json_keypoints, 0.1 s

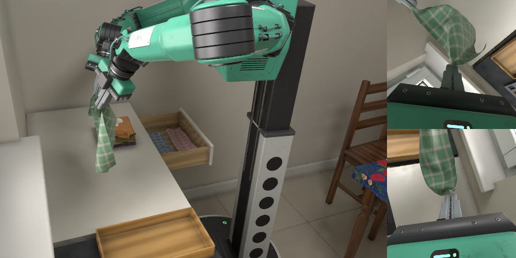R 517 -29 1114, 30 53 -79, 94 -2 34, 2. L 509 169 1171, 41 -29 -86, -44 76 -47, 2. Base. Camera 524 1142 1633, -25 -84 -49, -97 25 7
{"right": {"points": [481.7, -93.0, 1209.1, 507.0, -29.2, 1110.1, 527.3, -29.6, 1117.4]}, "left": {"points": [459.2, 204.7, 1274.1, 504.0, 177.7, 1165.6, 513.7, 161.0, 1175.9]}, "base": [0.0, 0.0, 0.000]}

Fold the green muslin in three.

{"right": {"points": [481.0, -86.1, 1224.2, 510.4, -29.3, 1122.2, 529.3, -29.3, 1129.6]}, "left": {"points": [462.1, 212.4, 1267.8, 503.6, 183.0, 1158.7, 514.7, 169.4, 1168.4]}}
